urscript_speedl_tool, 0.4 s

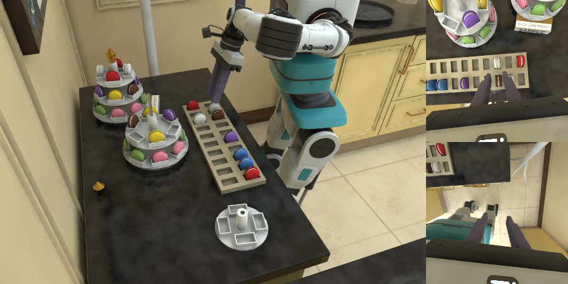R 99 458 1316, 0 100 0, -10 0 99, 50. L -2 600 952, -30 95 -12, -37 0 93, 31. Base. Camera 707, 0 64 77, 100 1 0

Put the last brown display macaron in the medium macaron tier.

speedl(in_tool([0.000, 0.000, 0.000, 0.00, 0.00, 0.00]), a=5) # right
rq_move(155) # right
speedl(in_tool([-0.066, -0.001, 0.066, -0.03, 0.00, 0.14]), a=5) # left
rq_move(193) # left
set_base([0.000, 0.000, 0.000])
